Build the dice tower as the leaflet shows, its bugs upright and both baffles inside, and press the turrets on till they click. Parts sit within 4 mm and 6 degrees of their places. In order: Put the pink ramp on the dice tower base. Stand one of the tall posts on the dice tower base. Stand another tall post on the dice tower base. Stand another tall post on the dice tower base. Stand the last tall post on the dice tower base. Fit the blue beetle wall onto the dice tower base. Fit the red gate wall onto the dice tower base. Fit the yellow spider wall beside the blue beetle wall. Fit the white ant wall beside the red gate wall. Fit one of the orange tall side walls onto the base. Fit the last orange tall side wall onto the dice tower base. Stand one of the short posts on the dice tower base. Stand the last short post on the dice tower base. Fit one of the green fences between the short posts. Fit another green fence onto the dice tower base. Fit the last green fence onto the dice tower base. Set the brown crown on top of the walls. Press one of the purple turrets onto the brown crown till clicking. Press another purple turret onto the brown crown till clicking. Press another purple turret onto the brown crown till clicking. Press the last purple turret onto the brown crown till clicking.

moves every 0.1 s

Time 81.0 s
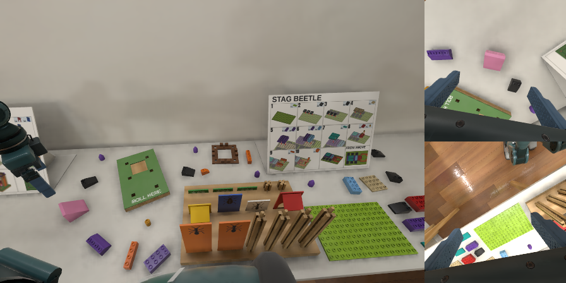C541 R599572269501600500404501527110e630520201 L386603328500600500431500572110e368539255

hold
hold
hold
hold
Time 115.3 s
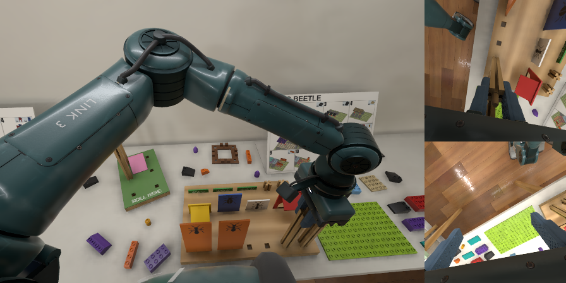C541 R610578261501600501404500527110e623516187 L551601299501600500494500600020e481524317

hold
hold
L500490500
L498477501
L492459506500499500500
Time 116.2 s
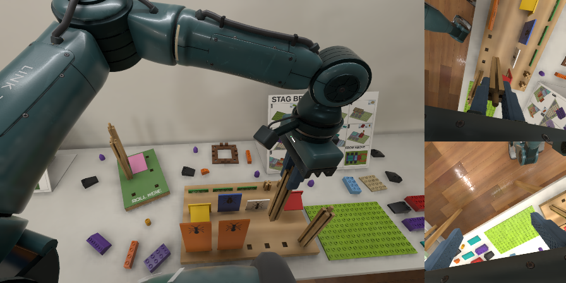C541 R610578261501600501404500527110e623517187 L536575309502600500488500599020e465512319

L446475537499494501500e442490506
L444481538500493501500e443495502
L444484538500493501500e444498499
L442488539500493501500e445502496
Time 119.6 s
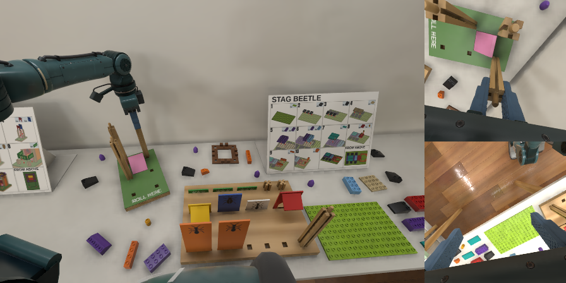C541 R610578261501600501404500527110e623516187 L433598385501600501455500589020e405533315

L500508500500500500514
hold
L500502500
hold
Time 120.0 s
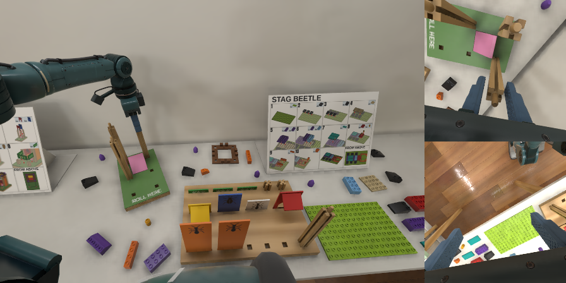C541 R610577261501600501404500527110e623516187 L433601385501600501455500589034e405534315

hold
hold
L500491500
L500479500
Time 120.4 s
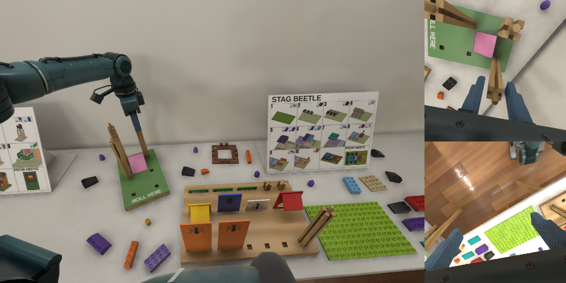C541 R610577261501600501404500527110e623516187 L432598385501600501455500589034e405533315

L503461498e498482496
L508451495e499478496
L523453485500501500500e498479495
L539464475500503500500e498483495
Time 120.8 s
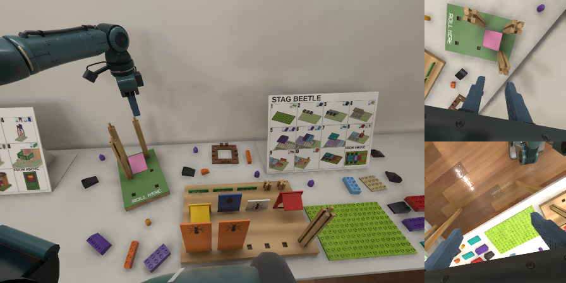C541 R610577261501600501404501527110e623516187 L439580380501600501456499590034e404526313

L550478468500504500500e500487497
L555487465500505500500e505490501
L556496463499506500500e509491503
L557500463499507500500
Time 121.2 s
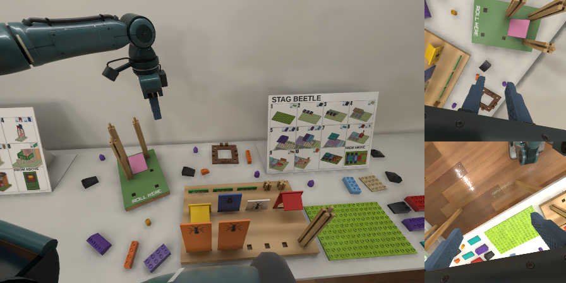C541 R610578261501600501404500527110e623516187 L461575366500600501463499593034e406521313

L557502463499507499500
L558503463499507499500
L557504464499507500500e529493512
L557504464500508500500e534491512
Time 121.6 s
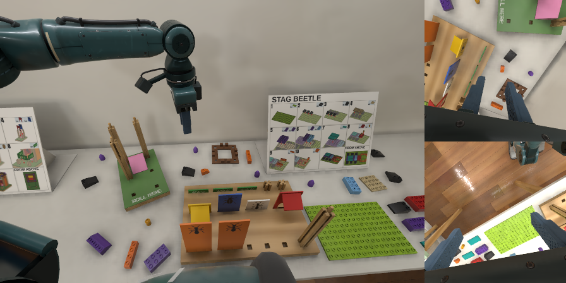C541 R610578261501600501404501527110e623517187 L485577350500600501473499596034e415519317

L557503463500508499500e537492511
L556503464500507499500e539494510
L556504464499507499500e543495509
L556504464499507500500
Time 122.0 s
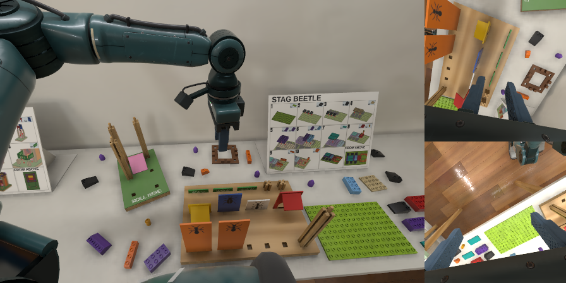C541 R610577261501600501404501527110e623517187 L505578337501600501482500598034e432516322

L557504464500507500500
L557504464500506500500
L556505465500505499500e554500497
L557505464500505499500e556499492
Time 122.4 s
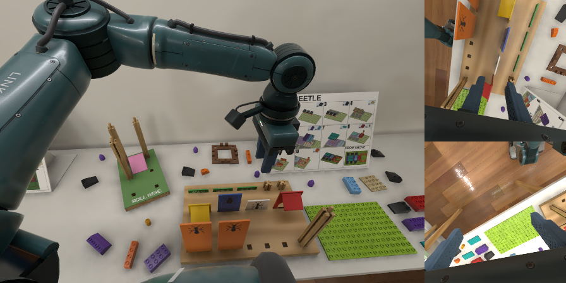C541 R610577261501600501404501527110e623516187 L532580320500600500491500600034e454515322

L556505465e556501488
L557507464e558505484
L555510465e556509481
L551512468e552511478
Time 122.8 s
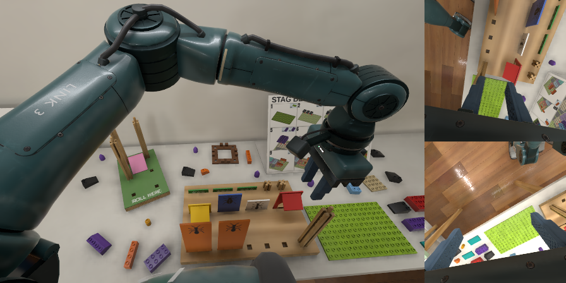C541 R610578261501600501404501527110e623517187 L555583305500600500493500600034e478517316

L537513477
L522513487
L509509496
hold
